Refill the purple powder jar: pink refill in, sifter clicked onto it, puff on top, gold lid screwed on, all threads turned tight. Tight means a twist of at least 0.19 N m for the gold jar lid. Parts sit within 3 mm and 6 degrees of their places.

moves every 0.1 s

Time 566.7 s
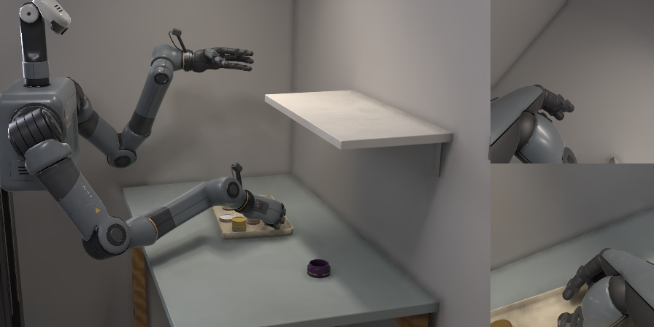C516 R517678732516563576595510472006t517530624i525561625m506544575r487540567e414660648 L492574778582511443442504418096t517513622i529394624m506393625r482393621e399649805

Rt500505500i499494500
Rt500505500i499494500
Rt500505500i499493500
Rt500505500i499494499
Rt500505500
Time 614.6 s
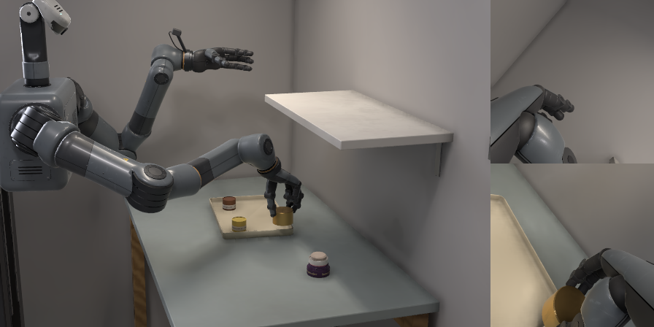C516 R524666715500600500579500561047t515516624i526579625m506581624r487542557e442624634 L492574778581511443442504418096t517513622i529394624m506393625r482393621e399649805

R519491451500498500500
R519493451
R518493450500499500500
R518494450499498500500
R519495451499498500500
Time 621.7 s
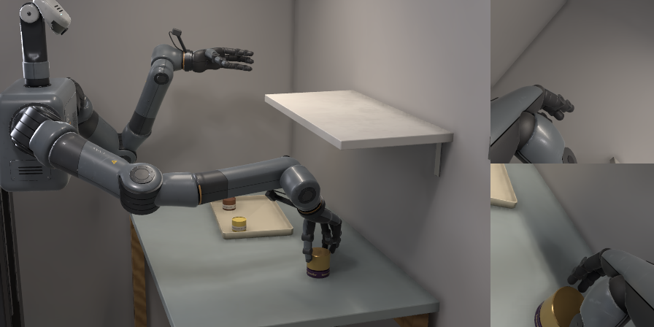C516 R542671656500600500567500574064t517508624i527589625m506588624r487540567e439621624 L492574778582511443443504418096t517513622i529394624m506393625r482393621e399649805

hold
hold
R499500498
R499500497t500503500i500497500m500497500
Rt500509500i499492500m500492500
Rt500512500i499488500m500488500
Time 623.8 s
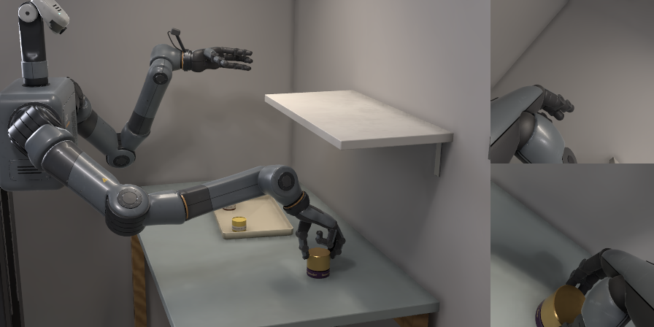C516 R541672656501600500600499508047t513516623i527579625m506580625r487541557e432633623 L491574778582511443443504418096t517513622i529394624m506393625r482393621e399649805

R498515499500555501500
R498515499500556501500t510555475r500502499
R498515499500556502500
R498514499500554502500
R498514499499551502500t509552479i498471493m500472491
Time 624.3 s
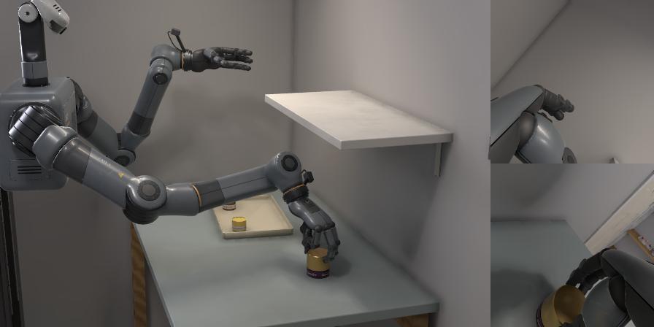C516 R541672656502600501560500420047t513516623i527579625m506579624r486543556e439634642 L491574779582511443443504418096t517513622i529394624m506393625r482393621e399649805

R498509499499535502500t503525495i499487498m500487497
R498503499499515502500t499500500i500500501m500500501
R499501499500504501500t500499500i500501500m500501500
R499501499t500499500i500502500m500501500
Rt501500500i500502500m500502500
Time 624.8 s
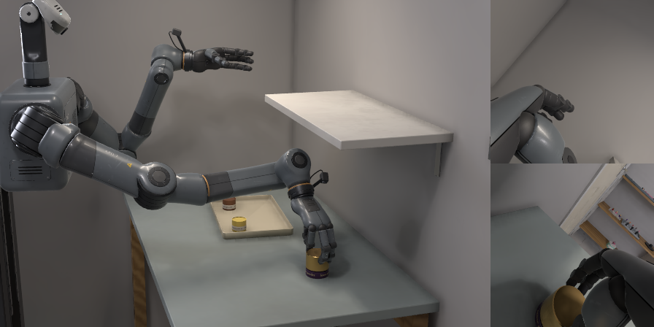C516 R541672656500600500540500408053t513512623i527581625m506581625r486543556e443629653 L492574778582511443442504418096t517513622i529394624m506393625r482393621e399649805

Rt500498500i500504500m500504500
Rt502491499i501509500m500509499r500498504
Rt503493500i501507500m500507500r500497506
Rt503497500i500503500m500503500r500499506
Rt502502501i500498500m500498500r500499506
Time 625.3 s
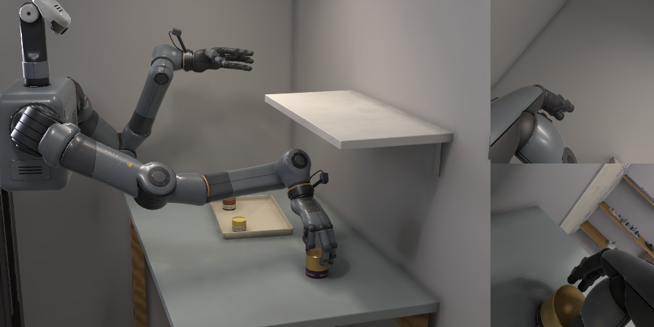C516 R541672655500600500540500408067t516506623i527589625m506589625r487541562e443629653 L492574778582511443442504418096t517513622i529394624m506393625r482393621e399649805

Ri500496500m500496500r500499505
Ri500496500r500499504
Rt500501500m500498500
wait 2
Rt500498500i500502500m500502500
R500500500500492500500t500494500i501506500m500506500
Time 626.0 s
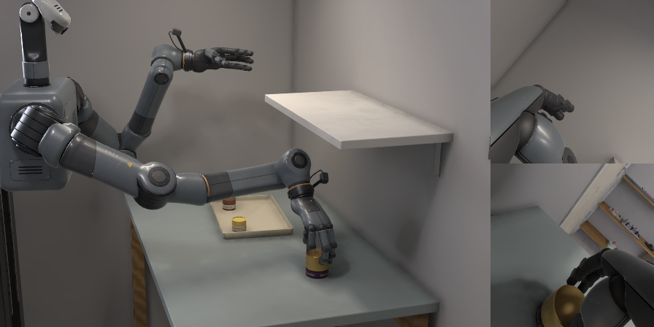C516 R541672656500600500542500409062t517507624i527586625m506586625r487540567e443629653 L492574778582511443442504418096t517513622i529394624m506393625r482393621e399649805

R500500500500480500500e492513474
R499500498500466500500
R499499498500454500500
R499499499501448501500
R500499499501446501500e484502459
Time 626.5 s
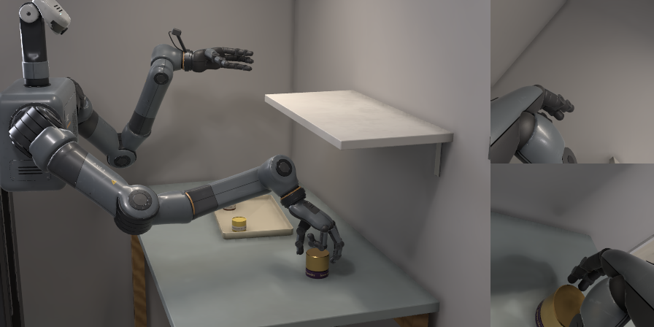C516 R541672655499600500593501464072t517502624i528591625m506591625r487540567e435637633 L492574778581511443442504418096t517513622i529394624m506393625r482393621e399649805

R500499499500445500500
R500499499501445500500
R501499499501447500500
R501499499501449500500
R501498500501455500500i500501500e517474505
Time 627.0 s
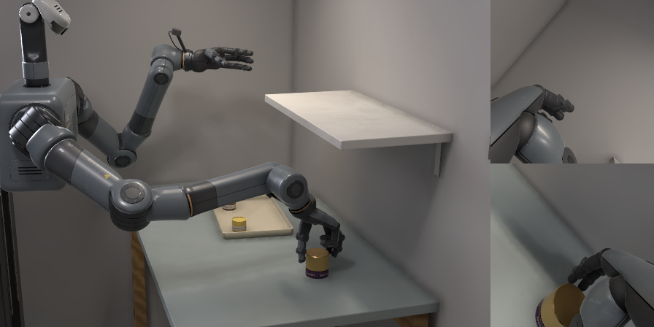C516 R541672655499600499582501558072t517502624i528591625m506591625r487540567e434630622 L492574778582511443442504418096t517513622i529394624m506393625r482393621e399649805

R502497500501465500500t501512500i500495500m500494499r500500499
R501498500501477500500t500501500i500499500m500498500r500500501
R500499500501489500500t500510500i500495500m500495500r500500499
Rt500497500i500500499m500501501r500500501
Rm500501500
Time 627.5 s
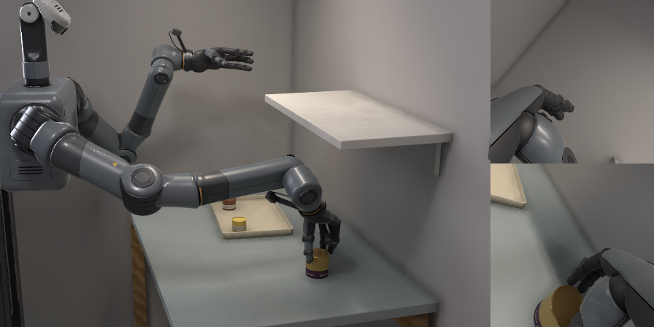C516 R541671655500600500561500579062t517509624i527587624m506587625r487540567e440623627 L492574778582511443443504418096t517513622i529394624m506393625r482393621e399649805

Ri500502500
R500500500
R499500500
R498500499t500504500i499493500m500494500
Rt500510500i499488500m500489500
Rt500510500i499488500m500488500
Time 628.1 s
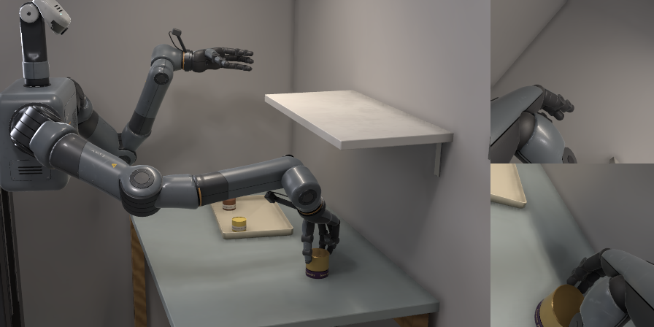C516 R541671655500600500562500579062t517507624i527585625m506586625r487540567e440623626 L492574778582511443442504418096t517513622i529394624m506393625r482393621e399649805

Rt500510500i500501500m500488500
Rt500508499i500496499m500497499r500500499
Rt502531493i499484497m500488496r500500497
Rt505550482i498473494m500477491
Rt506554477i498471493m500473490r500500497
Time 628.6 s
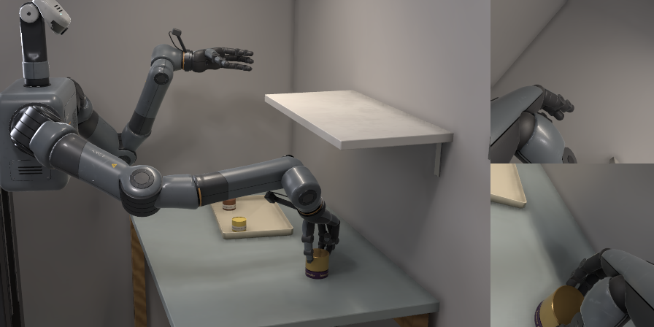C516 R541671655500600500562500579048t517515624i527580624m506579624r487540565e440623626 L492574778582511443442504418096t517513622i529394624m506393625r482393621e399649805

Rt507555475i497467491m500469488r500500497
Rr500500497
R500504500r500500497
R499511500r500500497
R498515500500506500500
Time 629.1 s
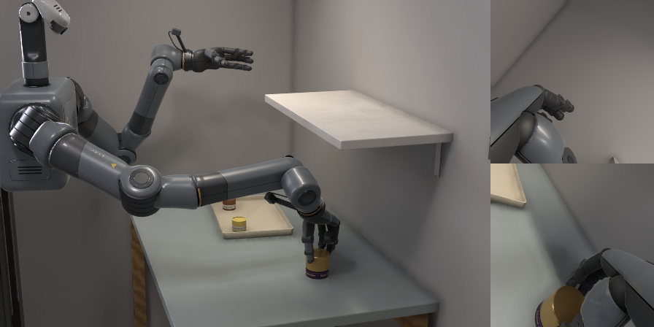C516 R541672655501600500562499579047t515515623i526579624m506578624r487540560e439623626 L491574778582511443442504418096t517513622i529394624m506393625r482393621e399649805

R498515499500517501500r500501497
R498515499500529502500e482524488
R498515499500541502500e480529492
R498515499500548502500m500470489r500501499e483528500
R498515499500552502500
